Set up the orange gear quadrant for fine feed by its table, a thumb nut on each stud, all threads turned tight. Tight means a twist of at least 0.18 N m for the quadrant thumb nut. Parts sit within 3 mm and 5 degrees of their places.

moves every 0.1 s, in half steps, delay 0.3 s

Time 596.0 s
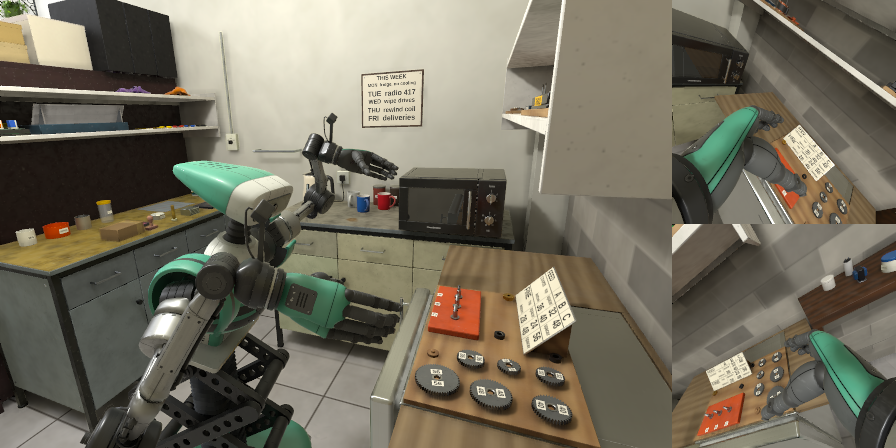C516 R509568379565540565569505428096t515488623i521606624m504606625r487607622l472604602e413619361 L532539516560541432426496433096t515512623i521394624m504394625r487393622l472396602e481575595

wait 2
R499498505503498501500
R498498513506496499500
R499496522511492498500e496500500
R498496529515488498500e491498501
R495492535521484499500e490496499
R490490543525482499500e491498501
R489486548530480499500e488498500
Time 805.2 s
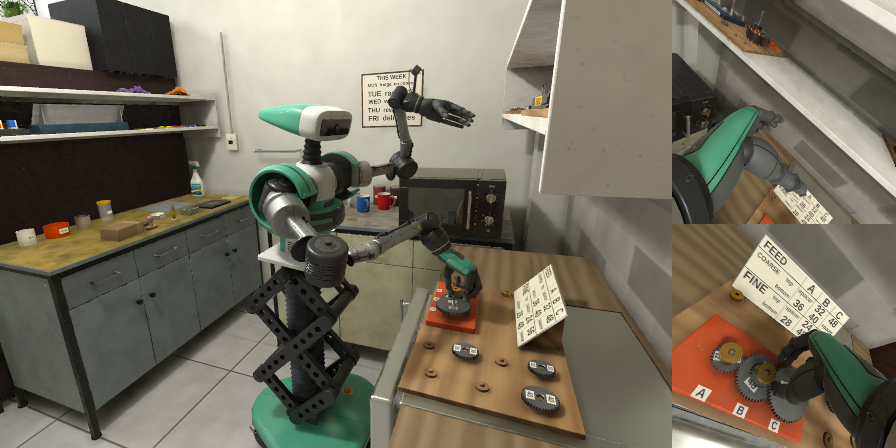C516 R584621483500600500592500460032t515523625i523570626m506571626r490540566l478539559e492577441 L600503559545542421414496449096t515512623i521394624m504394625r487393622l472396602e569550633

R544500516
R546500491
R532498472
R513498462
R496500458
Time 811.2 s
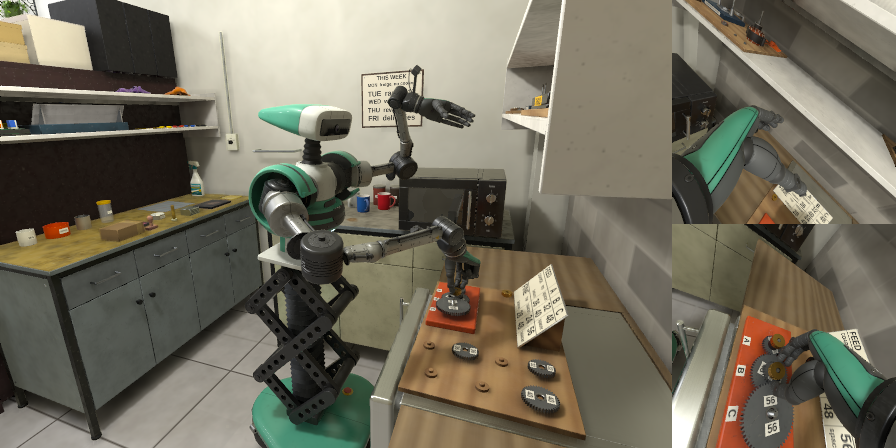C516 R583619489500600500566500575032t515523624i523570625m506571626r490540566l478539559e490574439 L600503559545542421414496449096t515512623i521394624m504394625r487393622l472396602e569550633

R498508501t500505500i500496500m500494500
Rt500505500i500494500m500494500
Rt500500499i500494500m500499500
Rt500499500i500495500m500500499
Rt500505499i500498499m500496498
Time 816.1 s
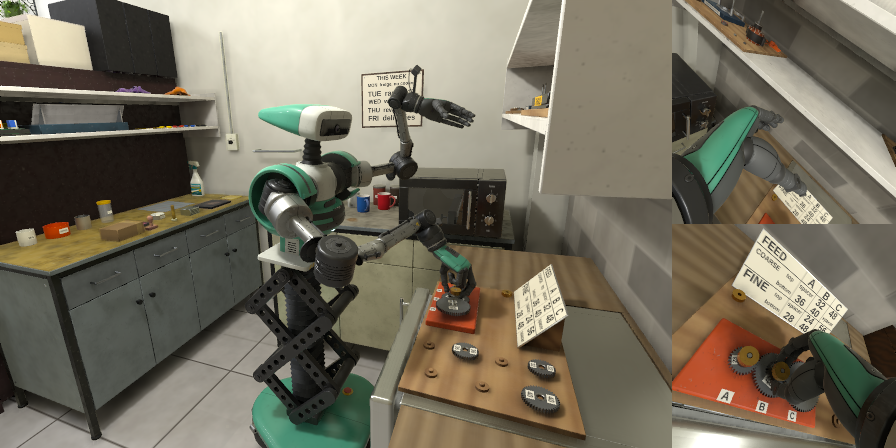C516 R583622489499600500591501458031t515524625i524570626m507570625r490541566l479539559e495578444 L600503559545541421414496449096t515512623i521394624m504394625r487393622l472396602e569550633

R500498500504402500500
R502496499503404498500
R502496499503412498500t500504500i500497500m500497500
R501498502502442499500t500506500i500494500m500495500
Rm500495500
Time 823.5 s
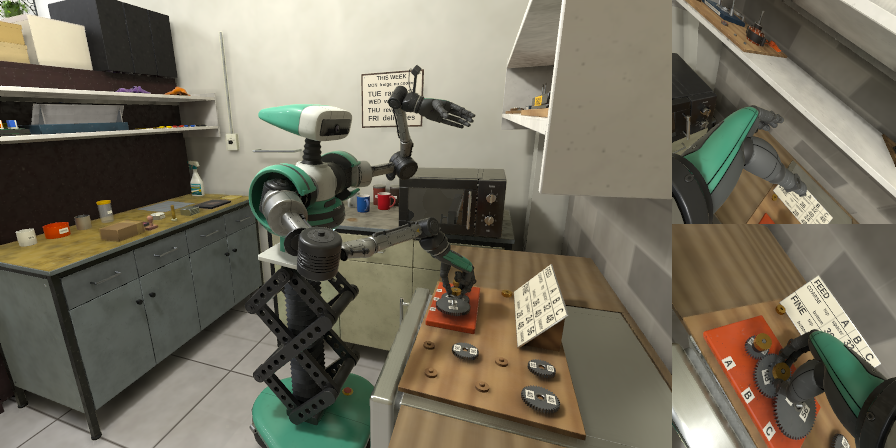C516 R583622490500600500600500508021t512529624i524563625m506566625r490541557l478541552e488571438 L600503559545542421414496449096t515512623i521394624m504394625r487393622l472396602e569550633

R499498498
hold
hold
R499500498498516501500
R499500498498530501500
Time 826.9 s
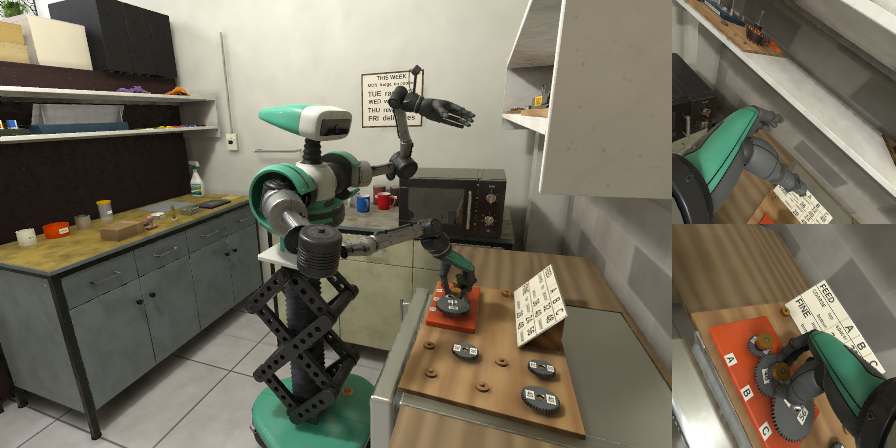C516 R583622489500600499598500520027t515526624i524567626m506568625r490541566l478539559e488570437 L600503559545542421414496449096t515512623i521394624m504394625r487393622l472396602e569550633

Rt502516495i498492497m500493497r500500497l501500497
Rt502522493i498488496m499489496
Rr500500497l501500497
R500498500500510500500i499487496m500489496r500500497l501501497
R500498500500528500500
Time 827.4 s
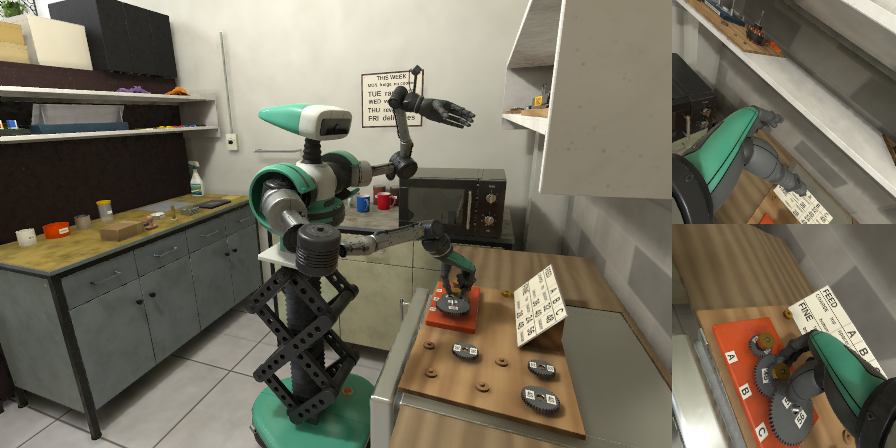C516 R583622490500600500598500522022t515528624i523564625m506566625r490541564l479539558e488569437 L600503559545542421414496449096t515512623i521394624m504394625r487393622l472396602e569550633

R500498500500542500500t502520493i498488496r500500497l500500498
R500498500498548501500l500500498
R500498500498540501500m499489496r500501497l500500498
R499498498500522500500t506521494l500501498
Rt509521494i498490497r500501498
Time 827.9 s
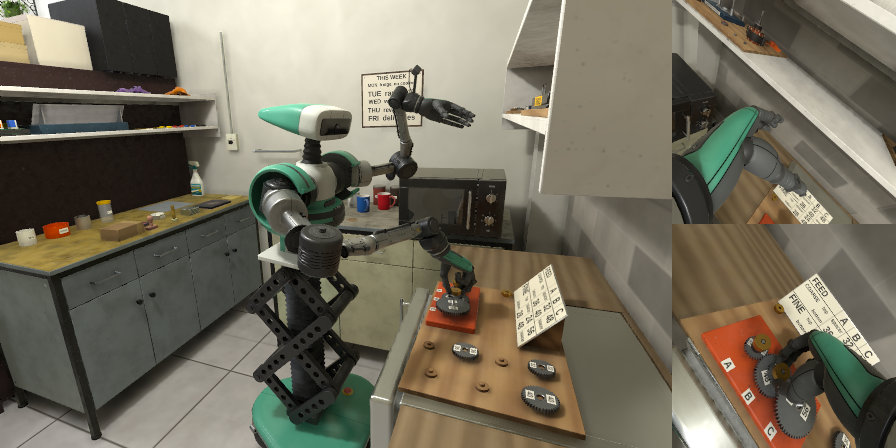C516 R583622490500600500600500505021t513529624i525563625m507566625r490541560l479540554e489570438 L600503559545542421414496449096t515512623i521394624m504394625r487393622l472396602e569550633

hold
Rt510521493r500501498l500501499
hold
hold
R499498498498516501500t510521493r499501499l500501500e511496503
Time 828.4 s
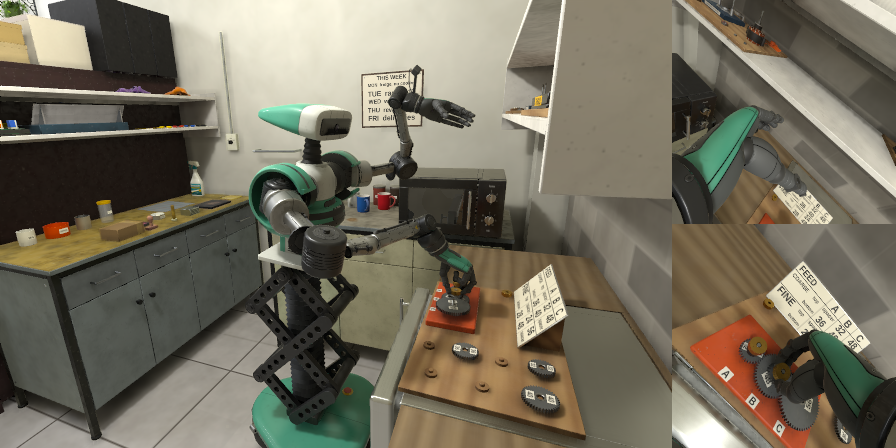C516 R583622490500600500599500487020t511529624i525562625m507566625r490542557l479541551e491571439 L600503559545542421414496449096t515512623i521394624m504394625r487393622l472396602e569550633

R499498498498528501500
R501498497500524500500
Rt511521493i496489496m499487495
hold
Rt512521493
hold
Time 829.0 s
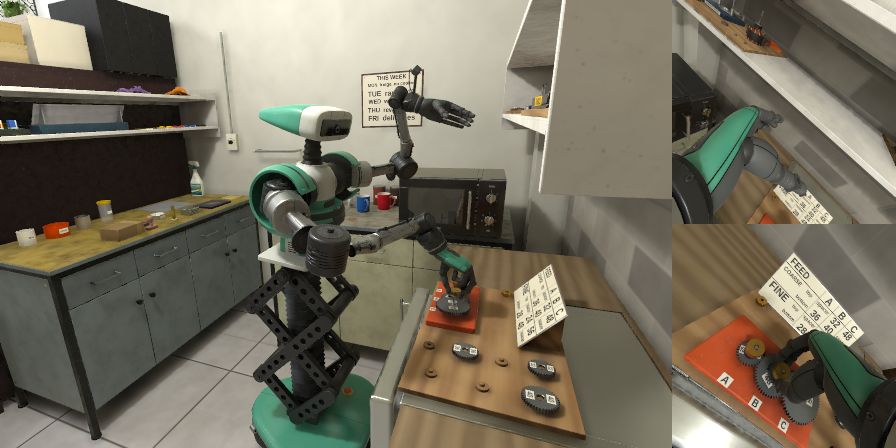C516 R583622490500600500597500476020t511529623i525562625m507567625r490543556l478542551e493571440 L600503559545542421414496449096t515512623i521394624m504394625r487393622l472396602e569550633

Rt503519494
hold
hold
R497500495497516499500
R497500495497530499500t501520493i498490497
R497500495500524500500
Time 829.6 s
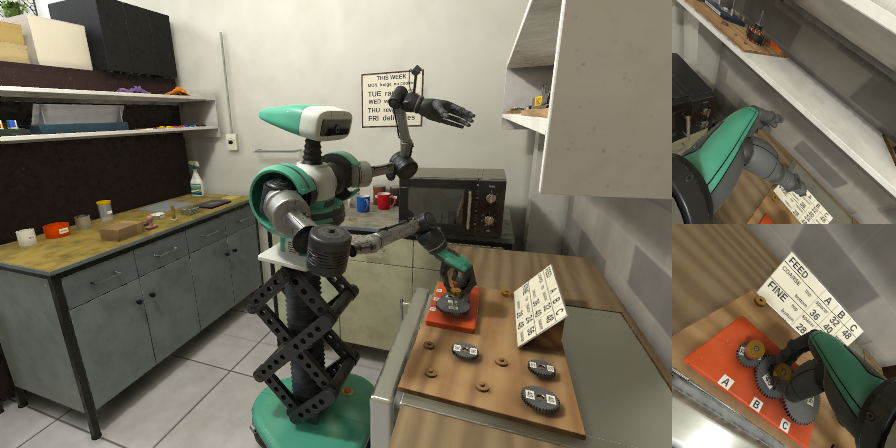C516 R583622490500600501597500474019t518530624i524562625m506566625r490543556l478542551e493571440 L600503559545541421414496449096t515512623i521394624m504394625r487393622l472396602e569550633

hold
hold
R498500492498502501500
hold
hold
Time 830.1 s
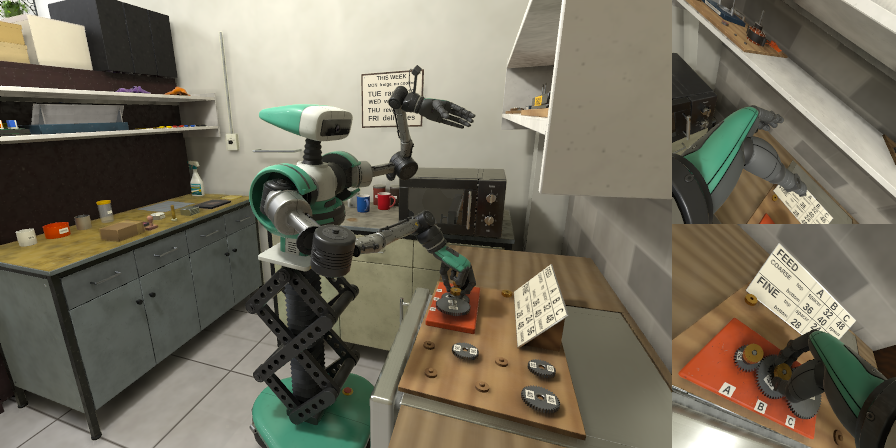C516 R583622491500600501592500461019t516530624i524561625m506567625r490543556l478542551e495572442 L600503559545541421414496449096t515512623i521394624m504394625r487393622l472396602e569550633

Rt503515496i498494498m499489496
Rt501505499i499498500m500496499
Rt500499500i500501500m500501500
Rt500499500i500501500
Rt500499500i500501500m500502500
Rt500499500i500501500m500503500
Rt500497499i499502499m500503500
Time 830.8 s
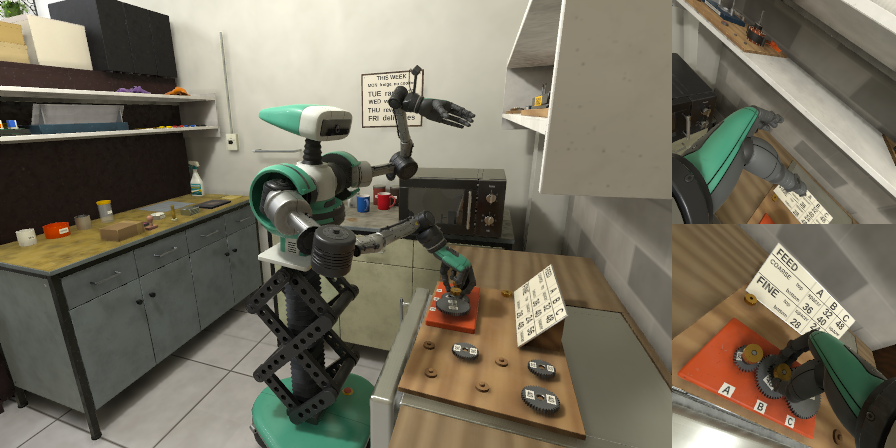C516 R583622490500600500592500461022t515528624i524563626m506568626r490543556l478542551e496572442 L600503559545541421414496449096t515512623i521394624m504394625r487393622l472396602e569550633

Rm500501500
hold
Rm500499500
hold
hold
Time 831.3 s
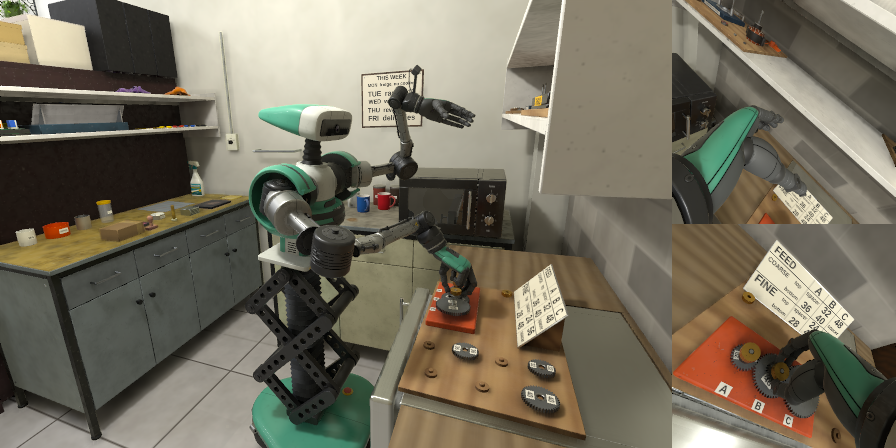C516 R583622489500600500592500460029t516525624i524567625m506571626r490543556l478542551e496572442 L600503559545542421414496449096t515512623i521394624m504394625r487393622l472396602e569550633

hold
Rt500500501
R499498503
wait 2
R500500500
hold
R500500500500494500500
R498500501501464502500i500502501r500499502l500499501
R498498501501434502500r501497503l501497503e462484476
R499496498502416499500i500502500r500498506l500499504
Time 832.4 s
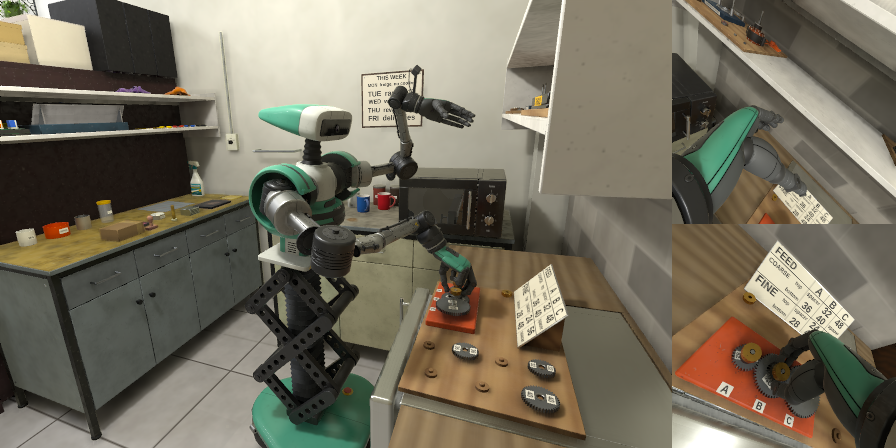C516 R583622490500600500592500460030t516524624i524567625m506570626r490543556l478542551e496572442 L600503559545542421414496449096t515512623i521394624m504394625r487393622l472396602e569550633

R499496498502418499500t499502500i500496500m500497500r500499509l501498508
R500498500502448499500t499504500i500494500m500494500
R503500501502480499500
Rt500504500i500494499m500500499
Rt500504499i499497499m500497498
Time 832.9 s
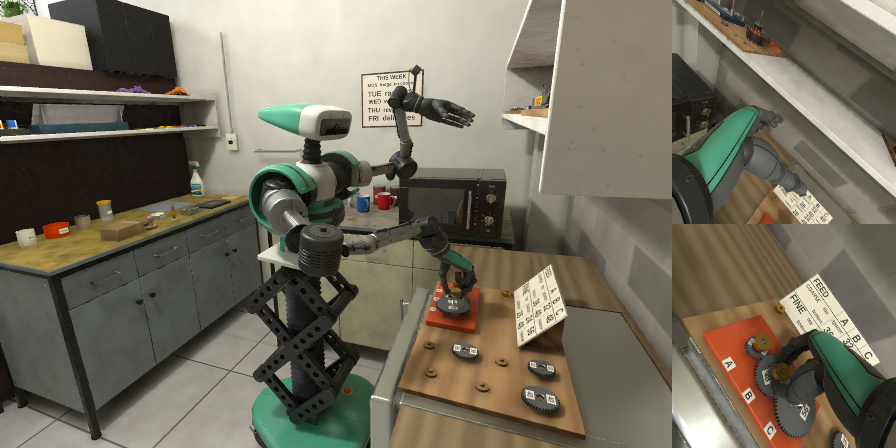C516 R583622490499600499599501513030t516524624i524568625m506570626r490540562l478540556e489569438 L600503559545541421414496449096t515512623i521394624m504394625r487393622l472396602e569550633

R497500499500500500500t501516496i499493498m500492497r500500498l500501498
Rt503525491i498488496m499487495r500500497l501500497
Rt502520494i498490497m499489497l501500497
R499500498500502500500i498490497m499488496r500500497l501501497
R501498497500518500500t502522492i498489496m500487495r500500497l501500497
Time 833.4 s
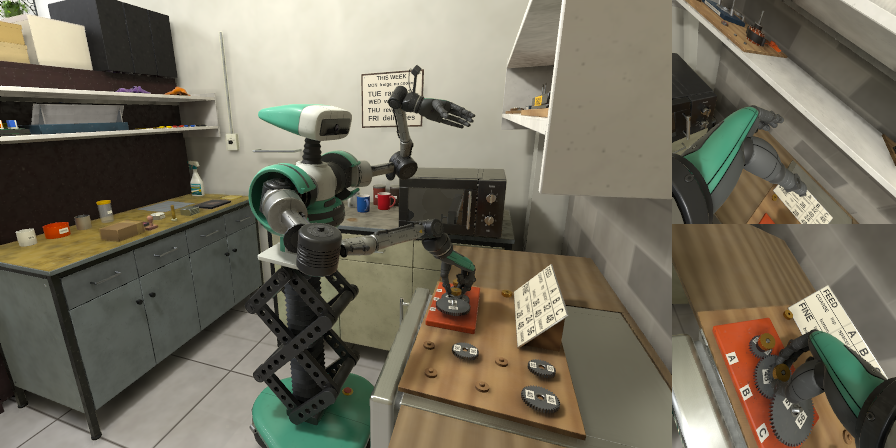C516 R583622490500600500598500522022t515528624i524563625m506566625r490540566l479539559e488569437 L600503559545542421414496449096t515512623i521394624m504394625r487393622l472396602e569550633

R501500497500534500500t503525491i498487496m500486494l500500498
R501500497500542500500t504528489i497486495m500484493r500500497l500500498e513500506
R501498497500542500500l500500498
R500498496498542501500r500501497l500501498
R498500497498540501500t508528489i498488495l500501498
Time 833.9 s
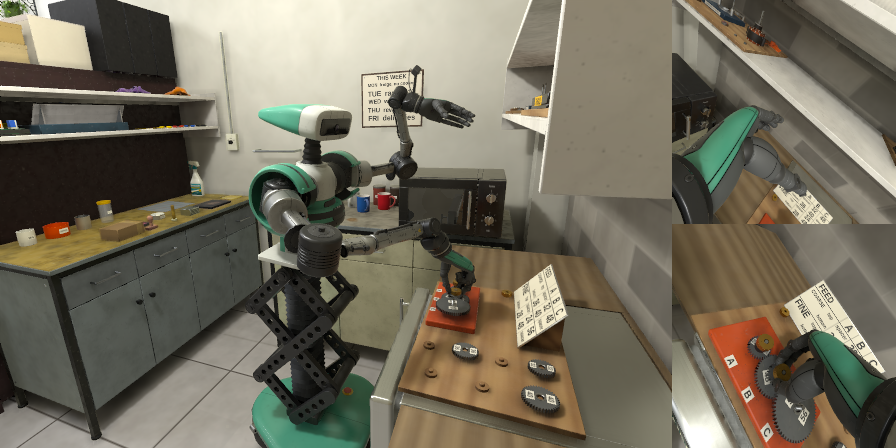C516 R583622490500600500599500514020t514529624i524562625m506566625r490540561l479539555e489569438 L600503559545541421414496449096t515512623i521394624m504394625r487393622l472396602e569550633

R498500497497528499500
Rt511528489m498483493r500501498l500501499
hold
R500498496t513527490r500501499l500501499
hold
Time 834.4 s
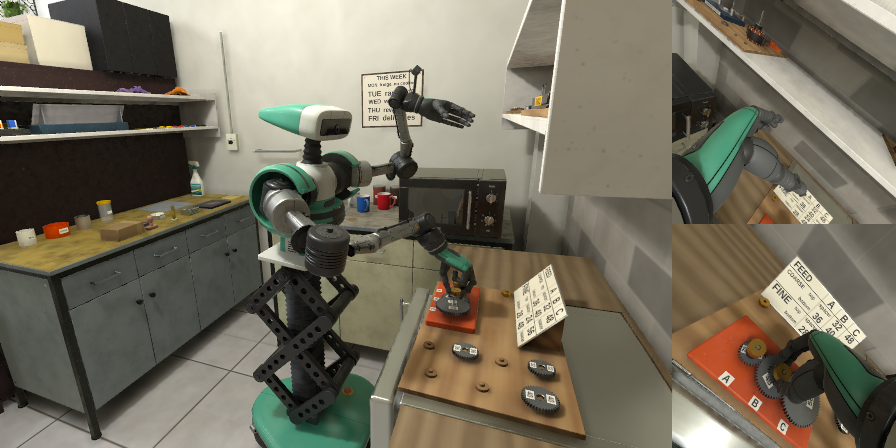C516 R583622490500600500598500478019t509529623i525561625m507567625r490541558l478540552e493570440 L600503559545541421414496449096t515512623i521394624m504394625r487393622l472396602e569550633

hold
R501498497500514500500t513528490i496487496r499501499
R501498497500526500500
R499498498500522500500t514528489
Rt506526489m500482492
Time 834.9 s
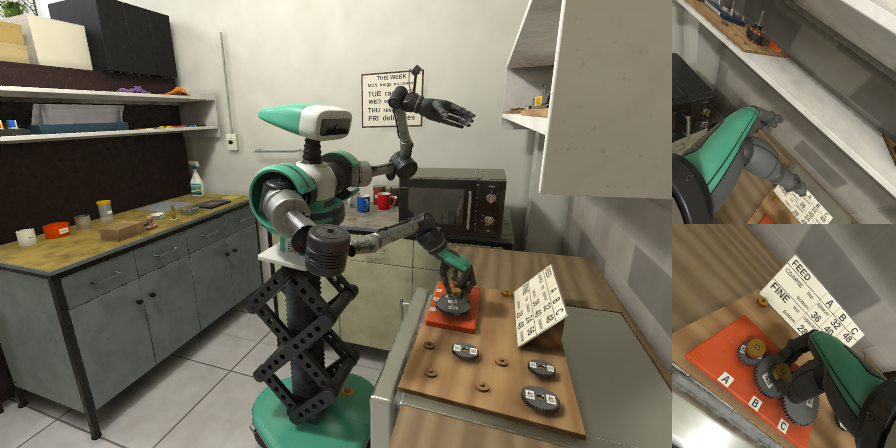C516 R583622490500600500597500478019t510530623i525561625m506566625r490542556l478542551e493570440 L600503559545541421414496449096t515512623i521394624m504394625r487393622l472396602e569550633

Rt497520492m500481492
R493498492t491511495m500485494
Rt491504498
Rt491504498
hold
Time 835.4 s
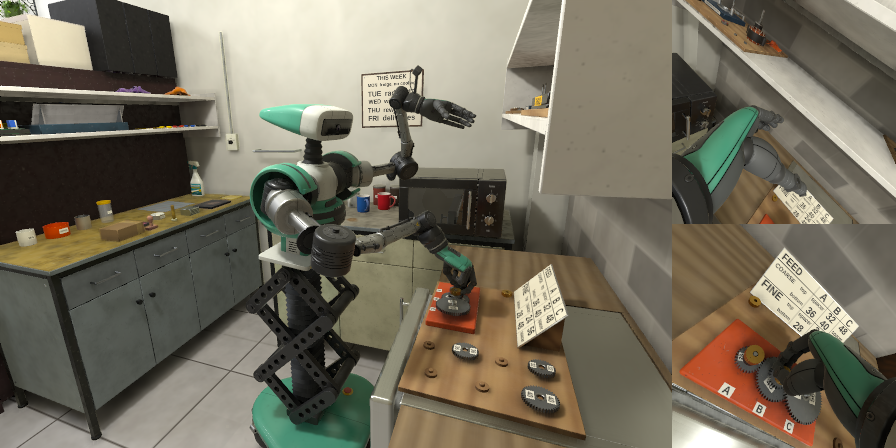C516 R584622491500600500594500466000t527550617i523556624m506563625r489543556l478542551e495571442 L601503559545542421414496449096t515512623i521394624m504394625r487393622l472396602e569550633

hold
R490498494t491501500i499494497m500489495
R491498496t490495503i500497499m500492497
R492496502t490491504i500499499m500494497
R494492506t489488505i500501500m500496498
R494486510t490486505i500502500
R494480510t491486505m500497499
R494476506t493487504i500504501m500498499r500499502l500499501
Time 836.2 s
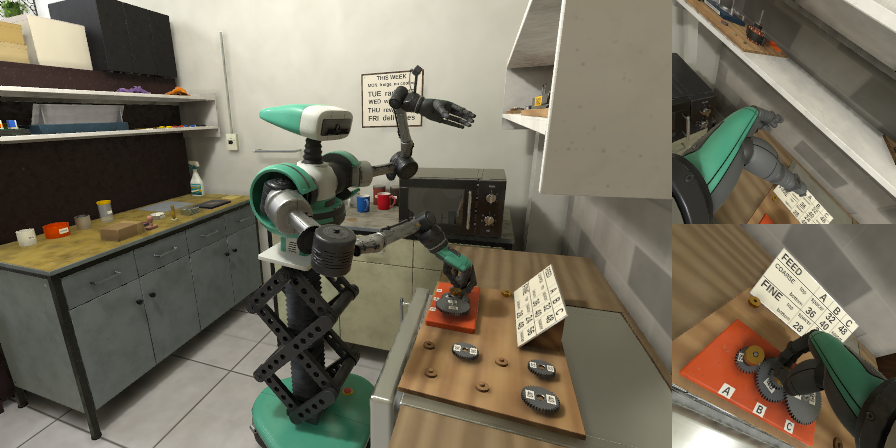C516 R584622491501600500594499466000t527549617i523556624m506563625r489543556l478542551e496571442 L601503559545542421414496449096t515512623i521394624m504394625r487393622l472396602e569550633

R497474502t496488502i500509501m500503500r501498507l501498505e503484498
R498476501t498488501i501512501m500507500r501498506l501497506
R501480502t499491501i501510501r500499504l501499505
Rr500500502
Ri500502500r500500502l500500502
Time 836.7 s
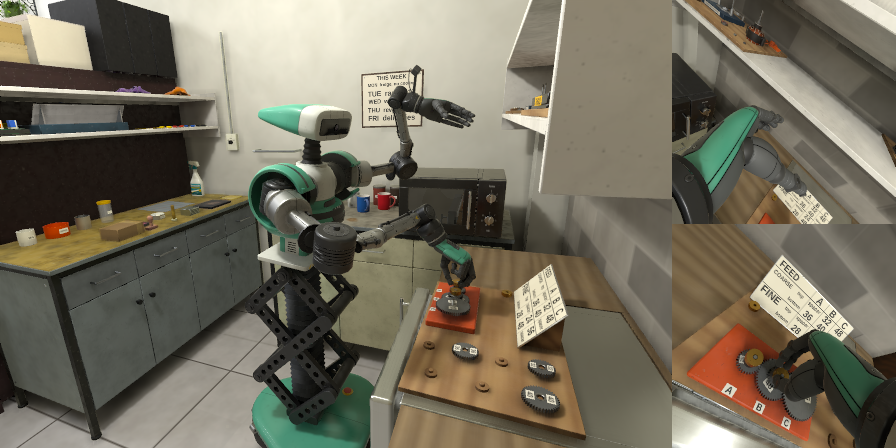C516 R584617492500600500594500465013t517533623i523560624m506563624r490542557l478541551e497569442 L600503559545542421414496449096t515512623i521394624m504394625r487393622l472396602e569550633

Rt500499500r500500502l500500502
Rr500500502
Rr500500502l500500502
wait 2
R517500506500492500500t500499500m500501500
R535504512497480499500
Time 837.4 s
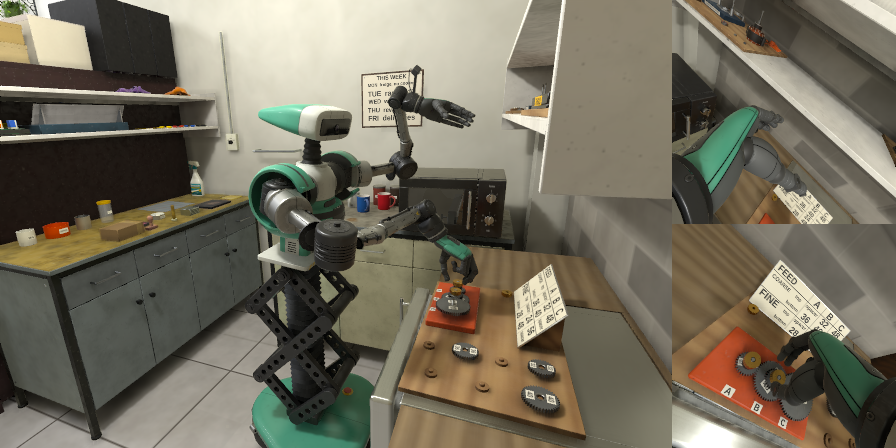C516 R584614493500600500594500466034t515523624i524571625m507571625r490540565l478539559e497568442 L600503559545542421414496449096t515512623i521394624m504394625r487393622l472396602e569550633

R552506518495462499500
R563508521492448495500
R566508521494442494500
R561508520494440494500e525494518
R555506518492438495500
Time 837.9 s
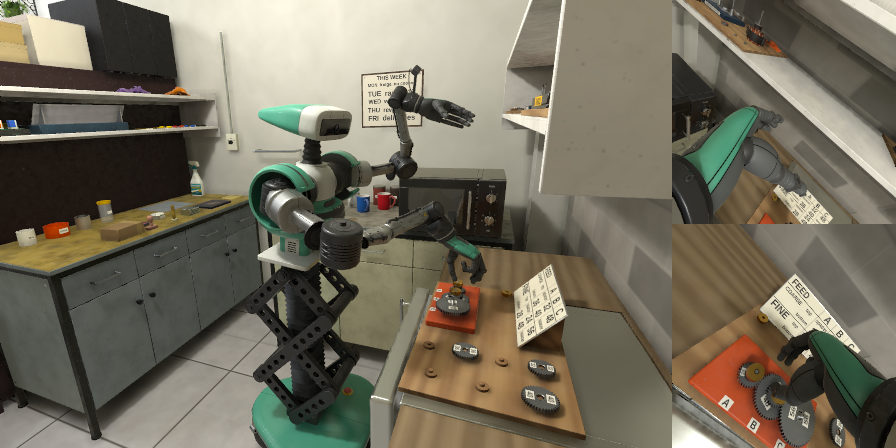C516 R592615495501600497599499484035t515522624i524571625m507572625r490540566l478539560e501568444 L600503559545542421414496449096t515512623i521394624m504394625r487393622l472396602e569550633

R554506517491438493500
R555508518493438492500
R557508517494438494500
R561506520492440495500
R561508520492442495500
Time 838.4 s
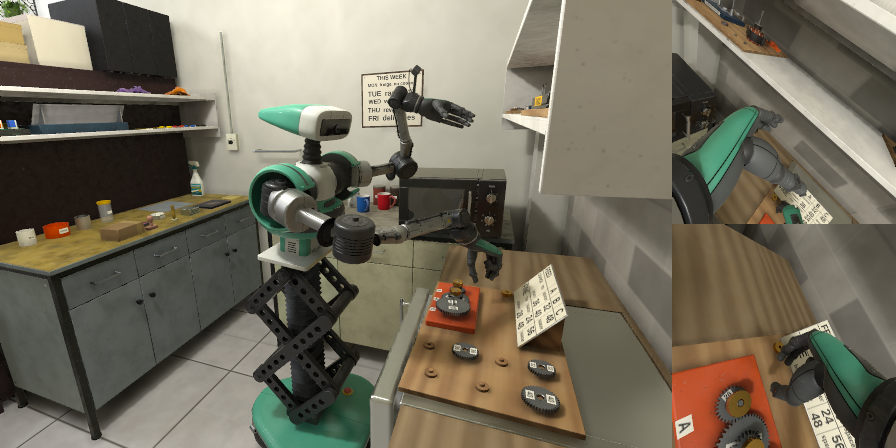C516 R606617500507600493594496533035t515522624i524571625m507572625r490540566l478539560e508568450 L600503559545542421414496449096t515512623i521394624m504394625r487393622l472396602e569550633

R557516517494448494500
R547522512494458494500
R529522506497472495500
R512516500498486497500
R501510497
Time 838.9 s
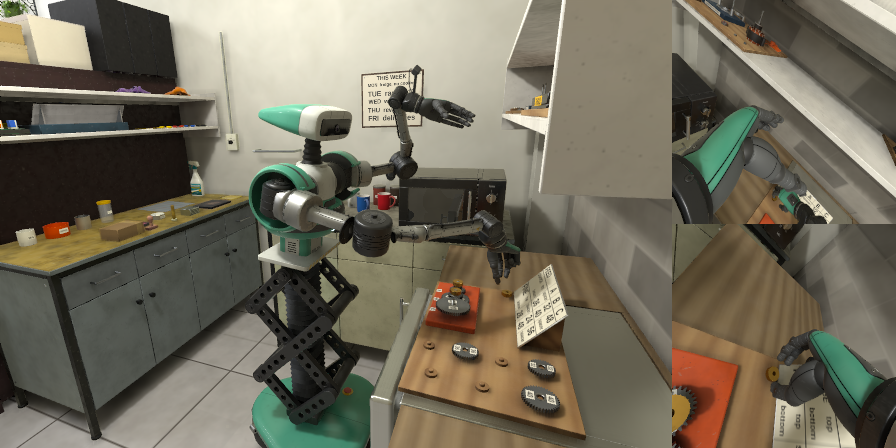C516 R623621505515599493563496578035t515522624i524571625m507572625r490540566l478539560e520570467 L600503559545542421414496449096t515512623i521394624m504394625r487393622l472396602e569550633

hold
R501500497500500500500
hold
R500498500
hold
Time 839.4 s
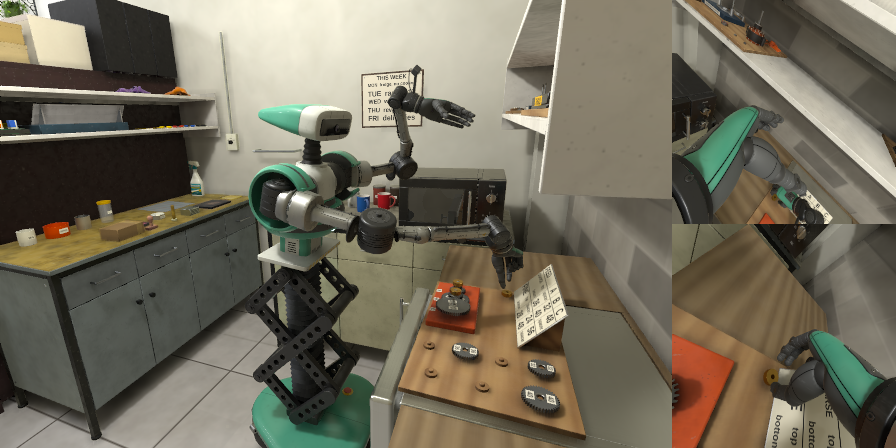C516 R625624506518598493555496583035t515522624i524571625m507572625r490540566l478539560e524571475 L600503559545542421414496449096t515512623i521394624m504394625r487393622l472396602e569550633

hold
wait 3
R501498497
hold
hold
hold
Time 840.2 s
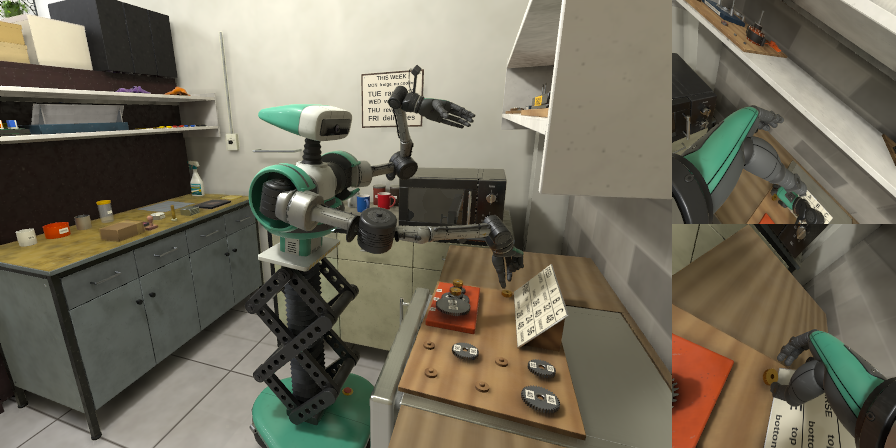C516 R625624506517598493555496584035t515522624i524571625m507572625r490540566l478539560e524571476 L600503559545542421414496449096t515512623i521394624m504394625r487393622l472396602e569550633

R503522498
R509542495497498499500
R509546495
R508534498t500502500i500498500m500498500
R503520498t500505500i500496500m500496500
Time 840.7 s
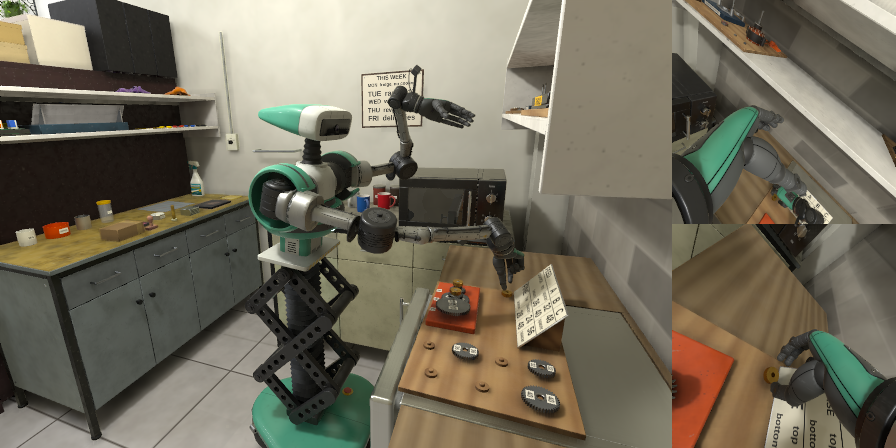C516 R626627505517598493555497584035t515522624i524571625m507572625r490540566l478539560e524571477 L600503559545542421414496449096t515512623i521394624m504394625r487393622l472396602e569550633

R502508499i500496500m500496500e506492510
R501502497500500500500t500504500i500496500m500496500
Rt500504500i500495500m500496500
R499502498t500504500m500496500
Rt500499500i500494500m499500500
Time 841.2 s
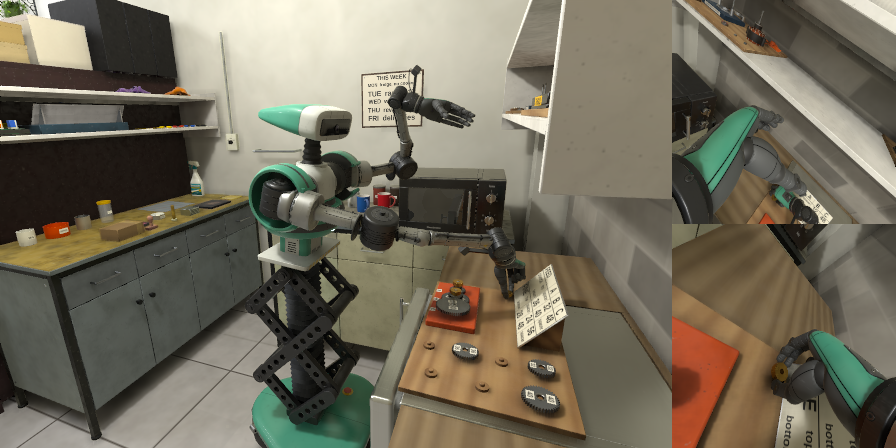C516 R627633504518598492554497584028t515526624i524569625m507568625r490540566l478539560e526572484 L600503559545541421414496449096t515512623i521394624m504394625r487393622l472396602e569550633

Ri500493500m500501500
hold
Ri499491499
Ri499490499
Rt500506499i499493498m500498499l501500499
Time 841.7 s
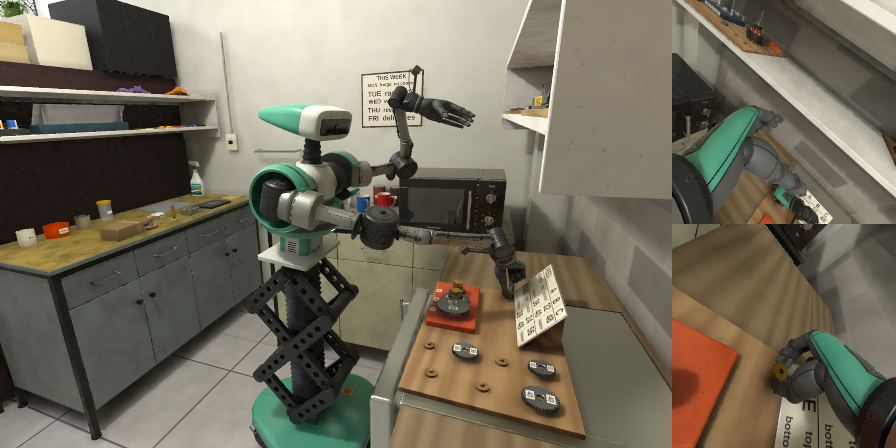C516 R628633505518598493554496584026t515526624i524566627m506567625r490540566l478539560e527572484 L600503559545541421414496449096t515512623i521394624m504394625r487393622l472396602e569550633

Rt501517496i498489496m499493498r500500498l501500498
R498502497t503527491i497485494m499488495r500500497l501500497
R496486498t504528490i497482493m499488495
R492468498i497481493m500488495r500500497l501500497
R483462494t503524492i497483494m500490496r500500497
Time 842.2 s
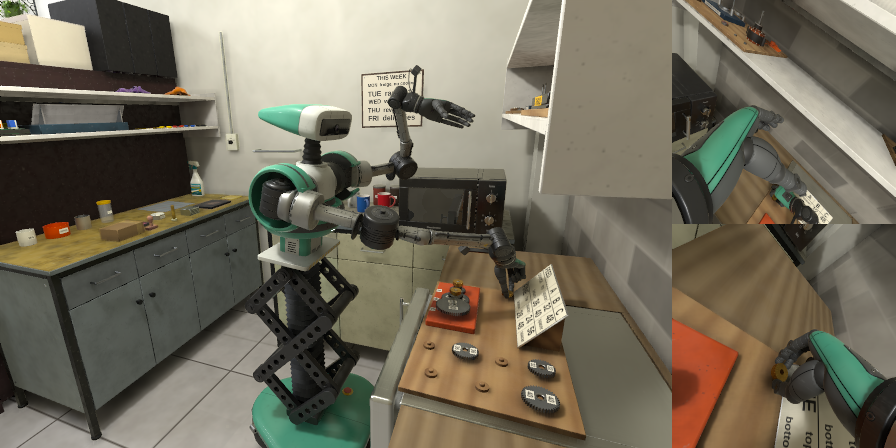C516 R628633505518598493554496584022t514528624i524564626m506565625r490540565l479539559e527572484 L600503559545541421414496449096t515512623i521394624m504394625r487393622l472396602e569550633

R469468486t503519494i497487496m500493498l500500498
R447474473r500500497l500500498
R425476460t503521493i498486495m500492497l500500498
R409478449t503524492i498484494m500490496r500501497l500501498e424492392
R404476443t503526491i497483494m500489496l500501498e416486401
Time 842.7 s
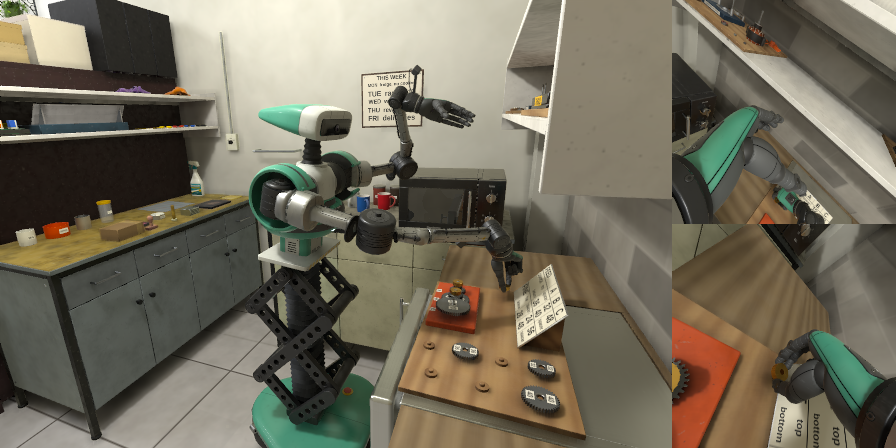C516 R623626503518598492554497584021t514528624i524563626m506564624r490540560l479539555e523571473 L600503559545541421414496449096t515512623i521394624m504394625r487393622l472396602e569550633

R402472444t504528490i496483494m500489495e411486413
R402474444r499501499l500501499e410488426
R402474444r499501499l500501499
R405472445
R418476451
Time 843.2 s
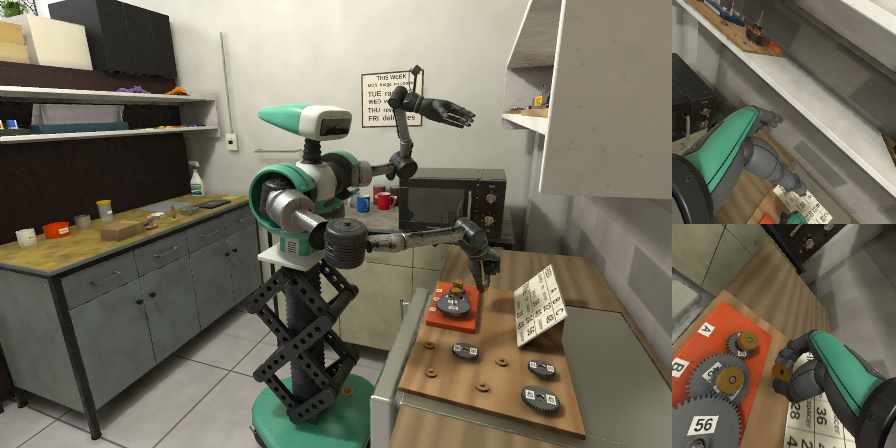C516 R602620490519598492554497584020t514528624i525563626m506564625r491541557l479540552e503569447 L600503559545541421414496449096t515512623i521394624m504394625r487393622l472396602e569550633

R434482460r500501499l500501499
R457488474
R477492485
R491496493t504525492i497484495m499491497r500501500
Rt504520494i498487496m500493498
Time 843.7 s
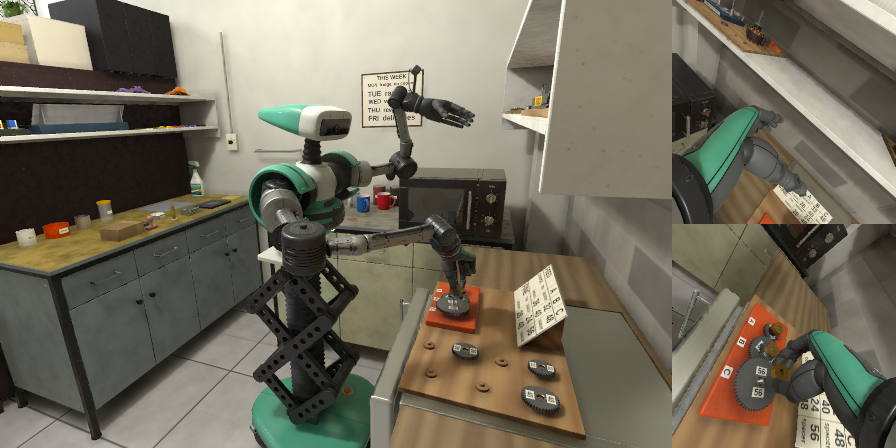C516 R579614477518598492554497584020t514528624i524563626m506564624r490542556l478542551e481566434 L600503559545541421414496449096t515512623i521394624m504394625r487393622l472396602e569550633

hold
hold
Rt503520494
hold
hold
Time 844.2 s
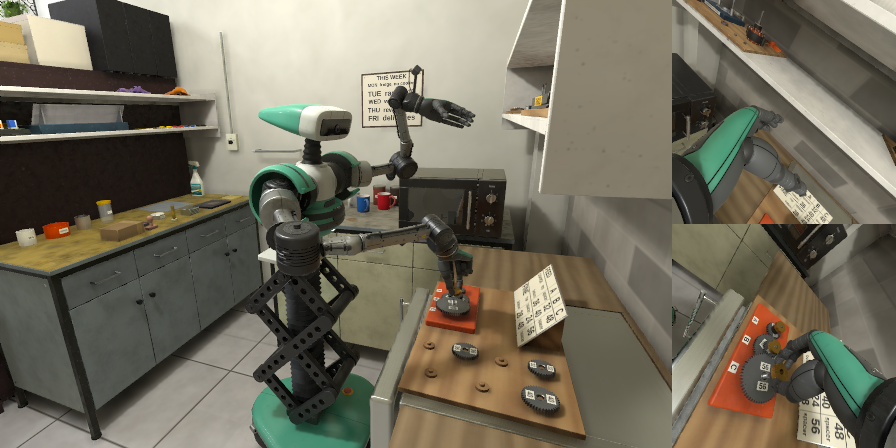C516 R577613475518598492554497584021t515528624i525563626m507564625r490543556l478542550e478566433 L600503559545542421414496449096t515512623i521394624m504394625r487393622l472396602e569550633

R497510499501502502500
R496522498
R498526497
R499522498
R500520500
R500520500
R500514500
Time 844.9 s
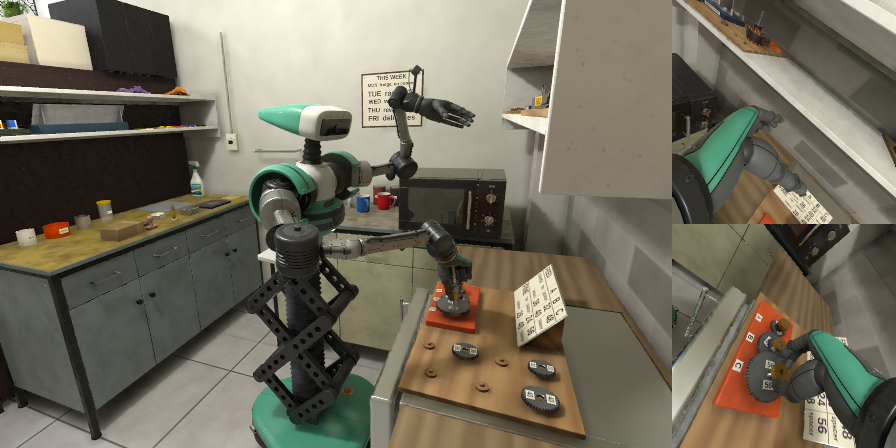C516 R576617475517598493555497584021t515528624i525563626m507564625r490543556l478542550e477567433 L600503559545542421414496449096t515512623i521394624m504394625r487393622l472396602e569550633

R498504501t503522493i496486495m499491496
Rt504525492i496485495m499491496
Rt504527490i496484494m499489495
R500502500500506500500t505529489i497483494e499492498
R500504500498534501500
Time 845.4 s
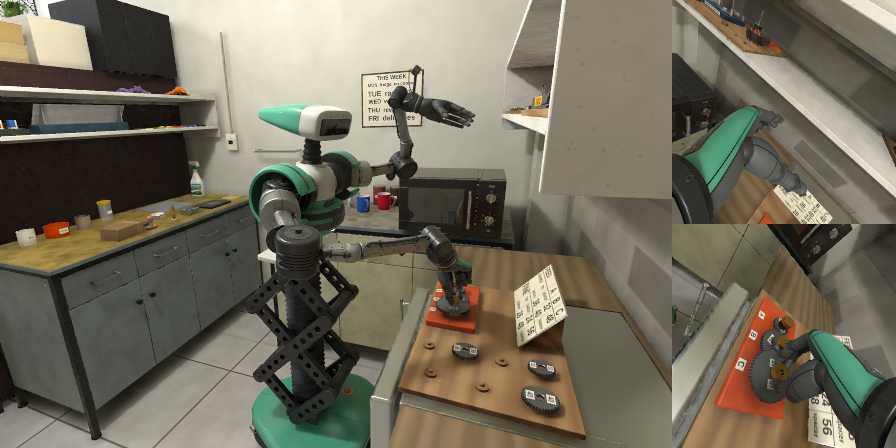C516 R577620475517598493555497584021t515528624i525562626m506564625r490543556l478542550e477568433 L600503559545542421414496449096t515512623i521394624m504394625r487393622l472396602e569550633

R501504502498566501500
R499504503498584501500e486502496
R501504502498588501500
R501504502497592499500
R503502501499596498500
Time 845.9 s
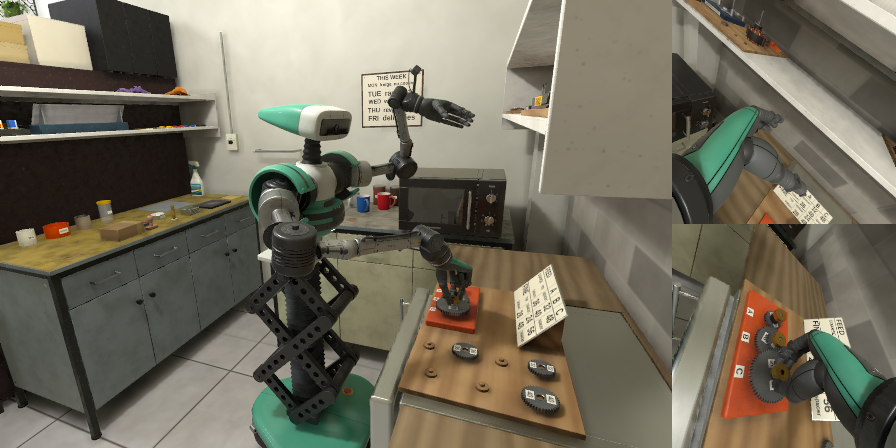C516 R577620475515598488572497569020t515528624i524562626m505563624r490543556l478542550e476566432 L600503559545541421414496449096t515512623i521394624m504394625r487393622l472396602e569550633

R504502500499598498500
R503502498497600499500
R502502499497578499500
R502502499497542499500
hold
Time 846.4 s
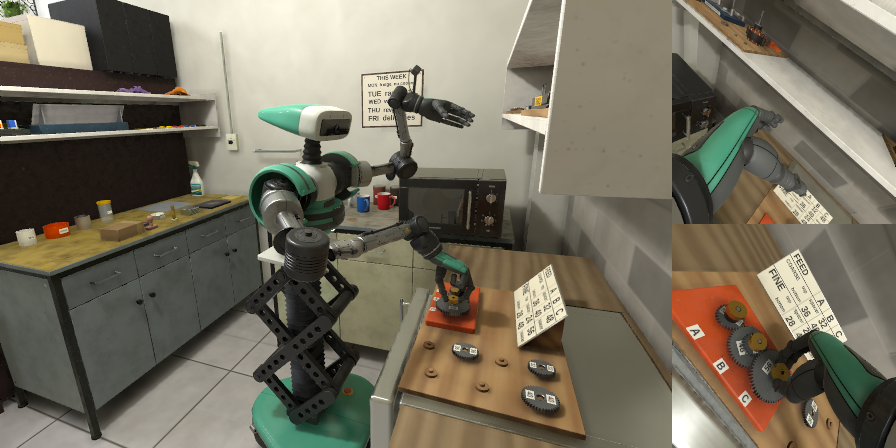C516 R577620475500598482599497486020t515528624i524563626m505564624r490543556l478542550e482570435 L600503559545542421414496449096t515512623i521394624m504394625r487393622l472396602e569550633

hold
hold
R500500496521500497500t502515496i498491497m500494498
R498500492537500492500t500501500i500499500m500499500
R500500493531500493500t500499500i500501500m500501500
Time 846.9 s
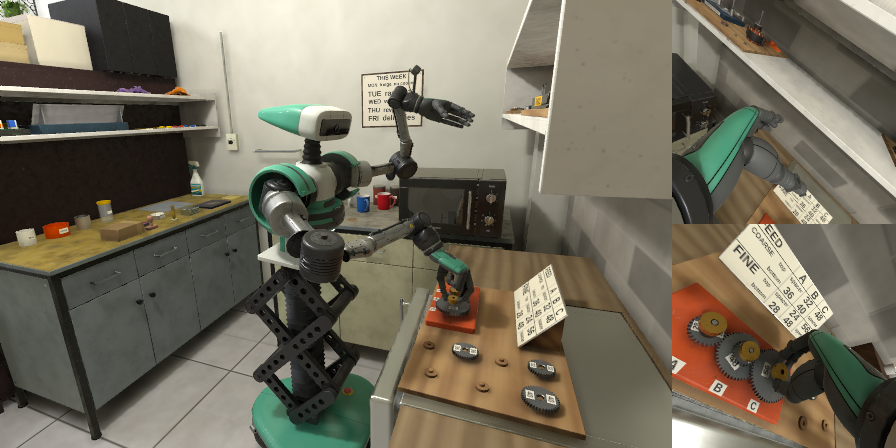C516 R577620475496598482592496460020t515528624i524563626m505564624r490543556l478542550e490573439 L600503559545541421414496449096t515512623i521394624m504394625r487393622l472396602e569550633

R502498496t500499500i500502500m500502500
R506498499t500499500i500502500m500503500
R510496501t500499500i500503500m500503500
R519496509t501497499i500507499m500505500r500498503l500498503
R529496513i499506499m501503501r500499503l500499503
